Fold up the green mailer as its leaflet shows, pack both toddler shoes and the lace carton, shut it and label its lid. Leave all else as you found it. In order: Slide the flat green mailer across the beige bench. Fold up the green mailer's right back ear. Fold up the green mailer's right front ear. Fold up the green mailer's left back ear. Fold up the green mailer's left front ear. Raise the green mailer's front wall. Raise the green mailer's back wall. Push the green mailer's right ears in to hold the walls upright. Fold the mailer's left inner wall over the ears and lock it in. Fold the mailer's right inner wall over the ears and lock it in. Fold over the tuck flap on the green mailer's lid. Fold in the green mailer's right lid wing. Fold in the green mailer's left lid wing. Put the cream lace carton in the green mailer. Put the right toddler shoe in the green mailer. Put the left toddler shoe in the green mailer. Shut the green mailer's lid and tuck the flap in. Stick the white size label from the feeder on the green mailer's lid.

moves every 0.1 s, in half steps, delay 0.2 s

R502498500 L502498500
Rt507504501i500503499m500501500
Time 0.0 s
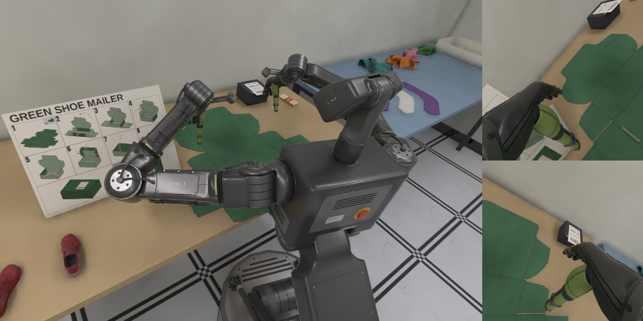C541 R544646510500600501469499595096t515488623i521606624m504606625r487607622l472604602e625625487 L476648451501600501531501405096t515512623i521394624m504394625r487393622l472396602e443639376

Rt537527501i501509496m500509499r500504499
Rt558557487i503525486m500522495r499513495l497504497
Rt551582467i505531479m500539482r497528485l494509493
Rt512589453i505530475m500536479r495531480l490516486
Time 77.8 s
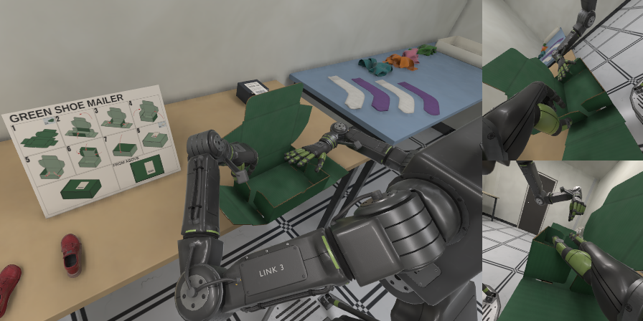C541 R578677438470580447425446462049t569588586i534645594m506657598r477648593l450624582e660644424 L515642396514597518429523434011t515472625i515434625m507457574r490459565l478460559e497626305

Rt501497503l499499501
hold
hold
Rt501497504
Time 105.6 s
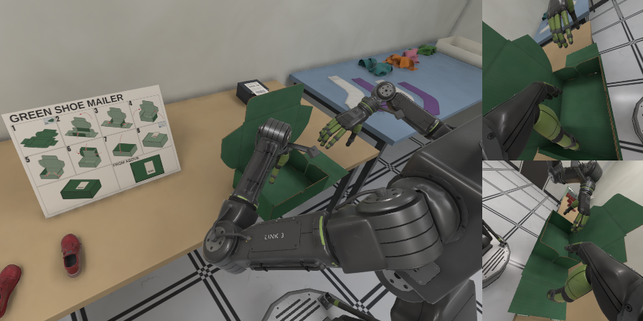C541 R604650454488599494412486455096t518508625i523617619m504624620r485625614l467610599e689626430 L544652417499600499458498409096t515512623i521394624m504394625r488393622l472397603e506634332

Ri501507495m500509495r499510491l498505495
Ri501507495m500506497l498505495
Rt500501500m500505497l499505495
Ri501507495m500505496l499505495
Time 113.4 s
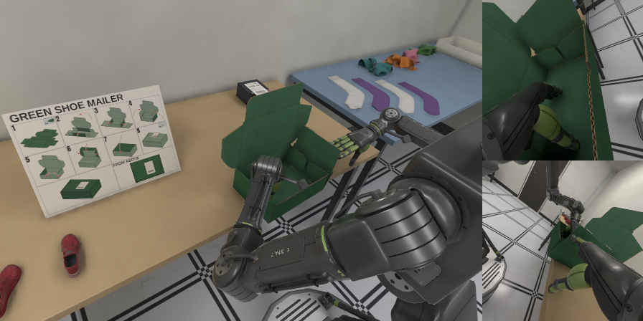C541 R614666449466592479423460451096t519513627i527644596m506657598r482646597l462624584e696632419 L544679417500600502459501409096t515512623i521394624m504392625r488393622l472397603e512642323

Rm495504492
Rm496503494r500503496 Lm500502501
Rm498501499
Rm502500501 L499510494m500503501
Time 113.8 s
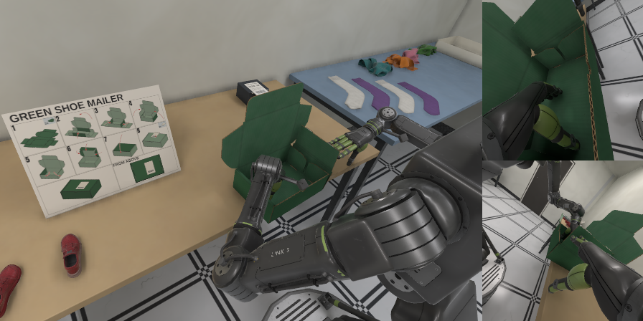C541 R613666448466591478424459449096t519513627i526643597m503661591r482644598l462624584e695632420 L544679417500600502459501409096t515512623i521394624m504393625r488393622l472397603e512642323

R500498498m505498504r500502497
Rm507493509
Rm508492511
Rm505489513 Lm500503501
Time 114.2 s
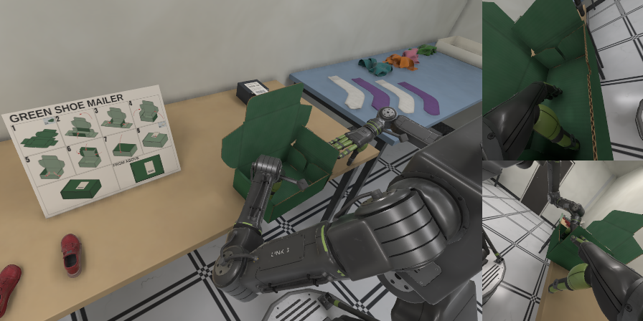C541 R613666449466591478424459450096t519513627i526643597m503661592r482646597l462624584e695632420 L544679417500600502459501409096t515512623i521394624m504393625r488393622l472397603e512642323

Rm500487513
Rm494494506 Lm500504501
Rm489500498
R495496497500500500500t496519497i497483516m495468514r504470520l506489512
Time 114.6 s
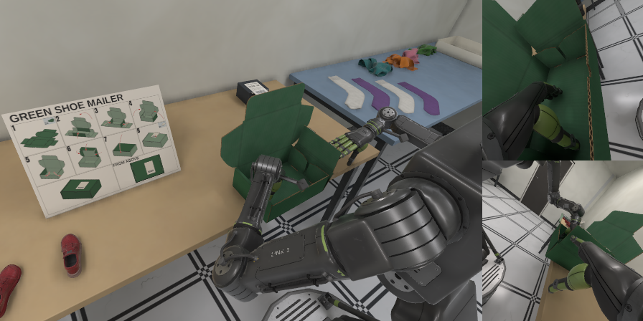C541 R613666448466591478424459450096t519513627i526643597m510648608r482645598l462624584e695632419 L544680417500600501458501409096t515512623i521394624m504393625r488393622l472397603e512642323

R489492492497498505500i495451528m499449516r505450524l511472522 Lm500503502
R482486489493498509500r504454519
R476482486492498511500i497467511
R473478484492498511500i499482502m501489500r500487500l501493503
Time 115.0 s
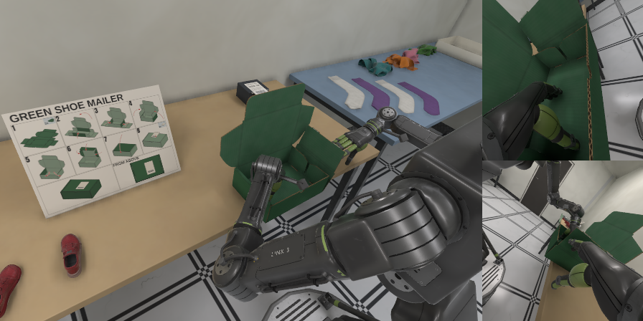C541 R612665448465591476425458450081t515526626i524626614m503618623r486619617l467614596e695633419 L544680417500600501458501409096t515512623i521394624m504394625r488393622l472397603e512642323

R471476482492498511500i500487500m500489499r500488500l500493503
R471476484492496513500i500487500m500488499r500487500l500491503
R471478484490496514500i500488500m500488500r500488500l501482502
R471480482490498514500i500488500m500488500r500488500l501486501
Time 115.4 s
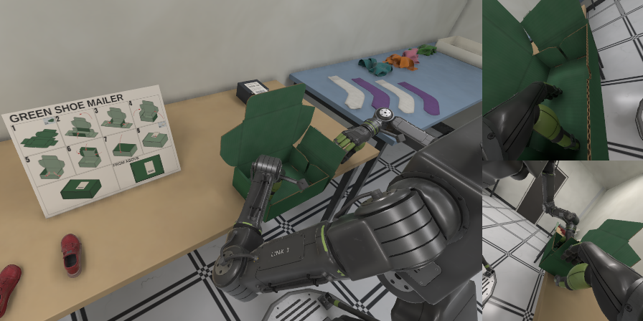C541 R606661444458586470429448451039t515534625i521587625m504589625r487589621l472594607e692635419 L544679417500600502458501409096t515512623i521394624m504393625r488393622l472397603e512642323

R471480482490498514500i500488500m500489500r500488500l500490499 Lm501504502
R473478484492496513500i500488500m500488500r500488500l500490500
R473480484492496511500i500489500m500489501r500488500l500489500
R476482486491498509500t500507498i500498499m500501500r500495500l500493500
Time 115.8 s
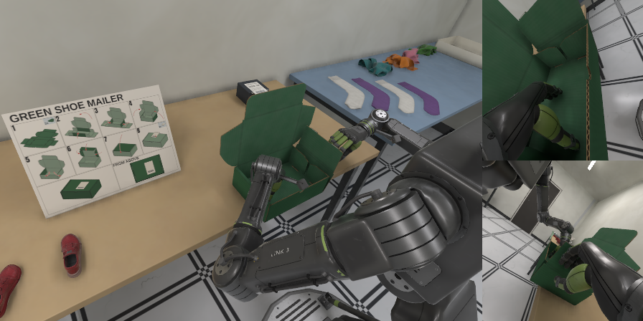C541 R600656441450578463437438454025t515533624i521572625m504572625r487574621l473577609e687639418 L544679417500600502458501409096t515512623i521394624m504393625r488393622l472397603e512642323

R480486489493498509500t502520493i499492497m500499499r500496500l500495500 Lm500504501
R487488492497498507500t503527488i499489495m500497497r500498500l500496500
R493494493498500502500t502519492i500490497l500497500
Rt501507497i500495499m500498500 Lm500504501
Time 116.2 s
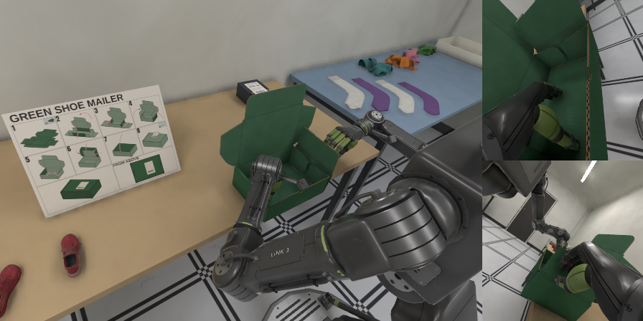C541 R595652438445572457443430456010t516539623i521563624m504565624r487564622l473567609e683641418 L544679417500600502458502409096t515512623i521394624m505393626r488393622l472397603e512642323

Rt500497501i500499500m500503501
Rt499489504i500503501m500505502
Rt499482506i500502502m500501503
hold
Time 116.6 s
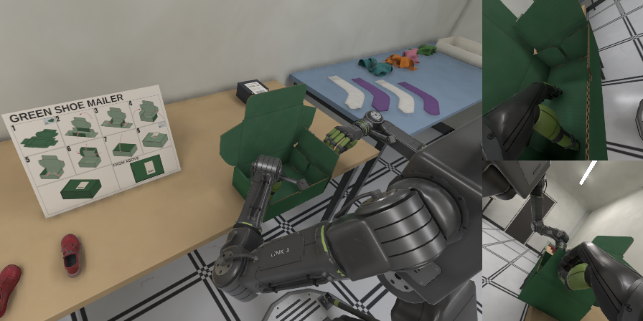C541 R594652437444571457444429457000t516550619i521560624m504560623r487562621l472564609e683642418 L544679417500600502458501409096t515512623i521394624m504394625r488393622l472397603e512642323

Lm499503502
Ri500499500 Lm499502502
hold
hold
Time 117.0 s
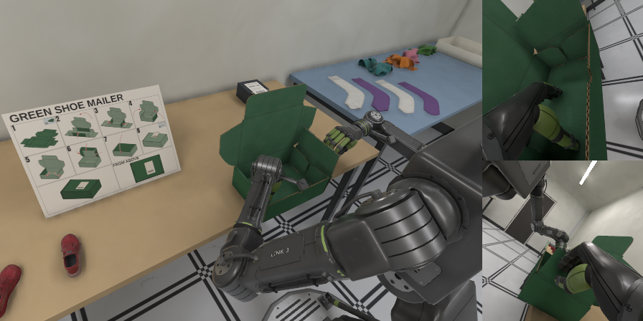C541 R594652437444571457444429457014t515533624i521562626m504561626r487562621l472564609e683642418 L544679417500600502458501409096t515512623i521394624m504395625r488393622l472397603e512642323

hold
Lm501503501
Rm499501500
hold
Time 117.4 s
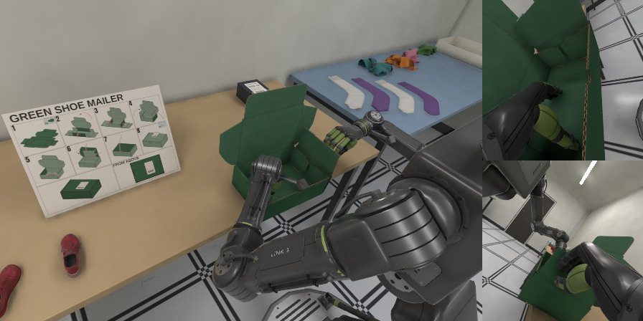C541 R594652437444571457444429457014t515532625i521561625m504561626r487562621l472564609e683642418 L544679417500600502458502409096t515512623i521394624m503393626r488393622l472397603e512642323

hold
Rm500501500
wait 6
Lm501503501
Rm501502500
hold
Lm500503501
hold
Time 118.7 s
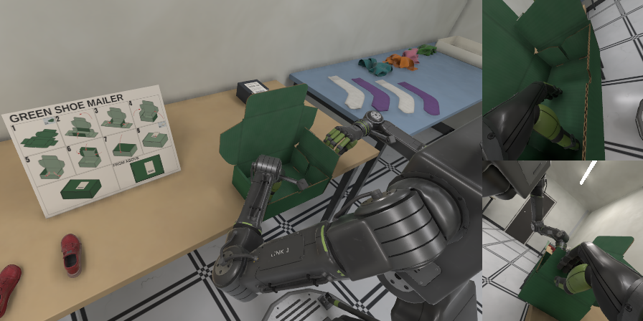C541 R594652437444571457444429457014t515532625i521561625m504561625r487562621l472564609e683642418 L544679417500600502458501409096t515512623i521394624m504393625r488393622l472397603e512642323

hold
hold
Rm499500501
hold
Rm499500500
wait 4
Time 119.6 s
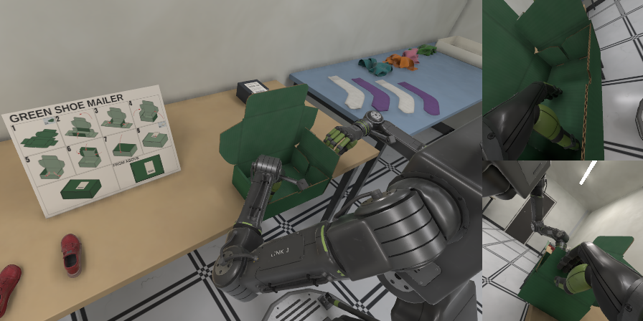C541 R594652437444571457444429457014t515532625i521561625m504561625r487562621l472564609e683642418 L544679417500600502458501409096t515512623i521394624m504394625r488393622l472397603e512642323

hold
Lm500504502
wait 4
Rm501501501
hold
L499514494
L499516494
hold
R498498500 L499516492
Rm499500500
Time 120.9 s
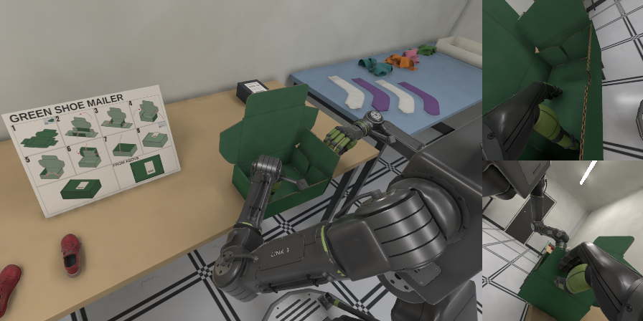C541 R594652437444571457444429457014t515532625i521561625m505562626r487562621l472564609e683642418 L544679417500600502458502409096t515512623i521394624m504394625r488393622l472397603e512642323

hold
hold
hold
R495500495m500501499
R476500477500506500500
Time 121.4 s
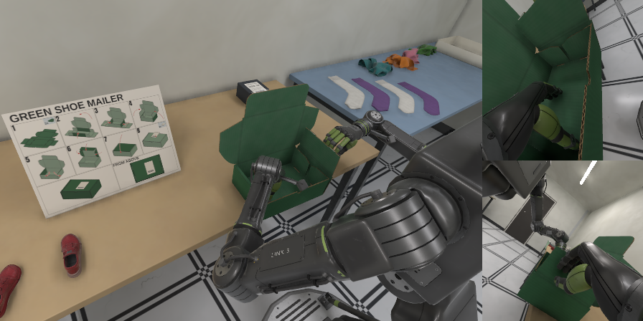C541 R594652437444571457444429457014t515532625i521561625m504561626r487562621l472564609e683642418 L544680417500600503458502409096t515512623i521394624m504394625r488393622l472397603e512643323

R457502460502512500500e503512479
R453512461507510493500 Lm499503501
R459522470511506482500
R473520484516502473500m500500501
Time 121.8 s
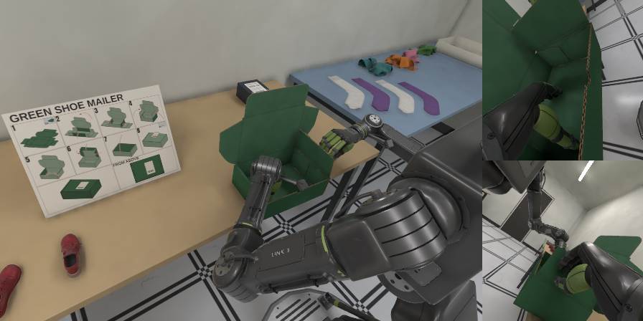C541 R588652432443572461441430459014t515532625i521561625m504561624r487562621l472564609e683643415 L544680417500600503458502409096t515512623i521394624m504394625r488393622l472397603e512642323

R489514496519500469500
R498508500521500466500 Lm500504502
R500506502522500470500 Lt501500500
R505510505512500484500
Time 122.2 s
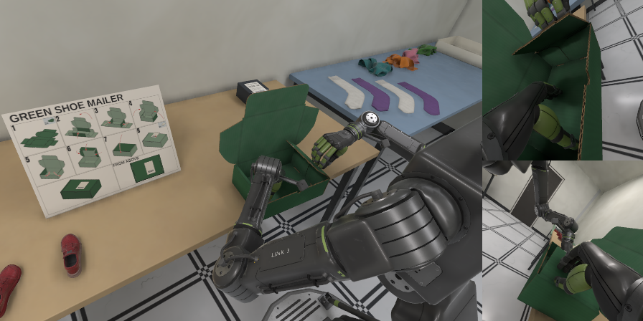C541 R584656430458586471428449452015t515532625i521562625m504562625r487562621l473564609e682641419 L544680417500600502458502409096t515512623i521394624m503393625r488393622l472397603e513642323

R507514509498502502500
R510520511487502518500
R510522511482500527500 Lm500505502
R507522509479500532500
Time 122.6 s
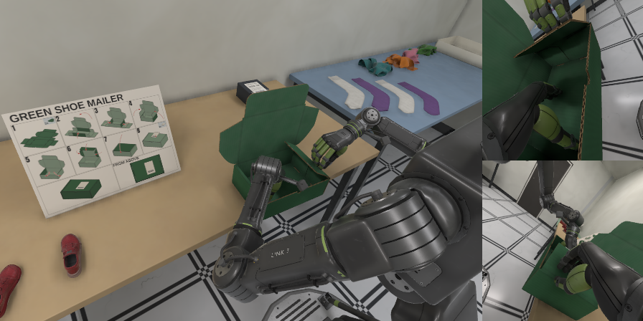C541 R586658431462589476425455451015t515532625i521562625m504562625r487562621l472564609e683638422 L544680417500600502458502409096t515512623i521394624m504393625r488393622l472397603e513642323

R503520506480500529500 Lt500500499m501505502
R496520503490500514500
R492518501503500493500
R490516500513500478500m500498501 Lt500500501
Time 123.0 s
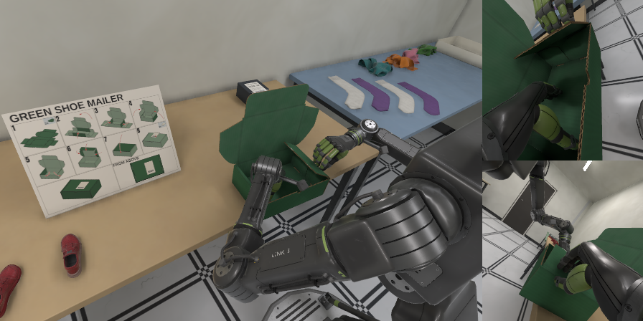C541 R586660432444575464438434458015t515532625i521561625m504563625r487562621l472564609e682644415 L544680417500600502458502409096t515512622i521394624m504393625r488393622l472397603e513642323

R490514498517500469500m500497500
R490514498521500464500 Lt500500501m501506502
R491514497523500466500
R491514497519500469500m500498500
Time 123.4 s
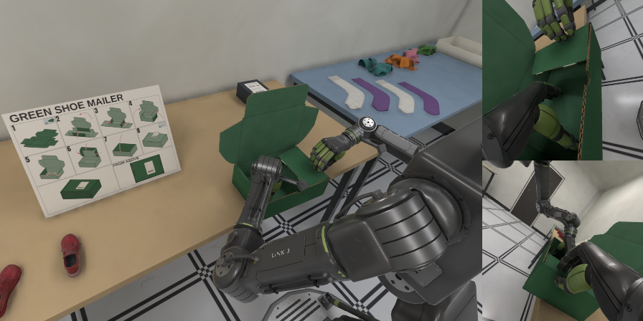C541 R585663432457586472429449452015t515532625i521561625m504562625r487562621l473564609e682642418 L544680417500600502459502409096t515512623i521394624m504393625r488393622l472397603e513642323

R496518499516500473500m500497500
R498516500509500482500t499502499
hold
hold
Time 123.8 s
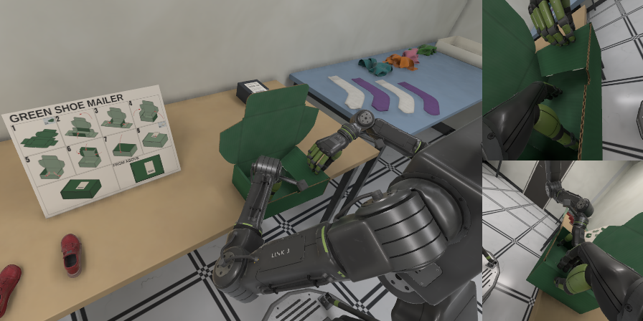C541 R584664431475595484421470447017t515531625i521562626m504563625r487562621l473564609e680638424 L544680417500600502459502409096t515512623i521394624m504393625r488393622l472397603e513642323

Rt499503499
R502512502501502496500t499496500i500505500m501503500r500506500l500506500
R498516500505500491500t499491499i500511499m501508500r500510500l500510500 Lm500507503
R491520497506500487500t499490499i500511499m501509499
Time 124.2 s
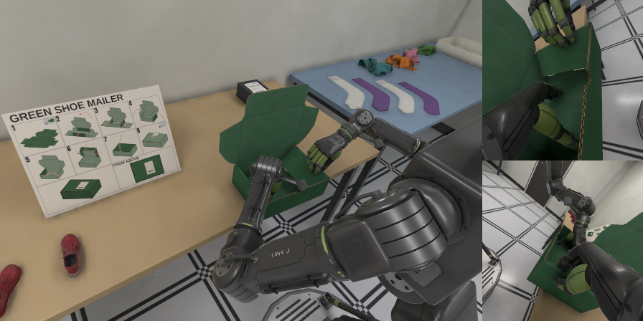C541 R584664431476596485420472447017t515531624i521562626m504562626r487562621l472564609e679638424 L544680417500600502459502409096t515512623i521394624m504393625r488393622l472397603e513642323

R489522496508500485500t500494500i500508499m500507499
R491522497510500484500i500502500
R494526501512500484500t501500501i500498501 Lm500506502
R496532503510500484500 Lm500506501
